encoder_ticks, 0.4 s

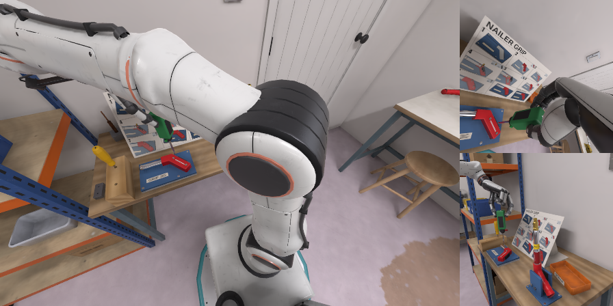R joints -48 6 83 -82 119 24, 476 239 289, -15 -32 -94, 90 -44 1, 36, tips 21 38 176, 34 95 178, 9 96 178, -14 60 79, -31 59 72. Torso joints 315. Base. Camera 13 135 615, 59 -18 -78, -29 -96 0
1503,2114,2992,1112,3406,2317,36,21,38,176,34,95,178,9,96,178,-14,60,79,-31,59,72,315,0,0,2048

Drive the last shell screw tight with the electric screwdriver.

1500,2153,2981,1123,3380,2352,20,24,72,165,32,77,173,8,79,172,-14,61,79,-30,59,72,315,0,0,2048
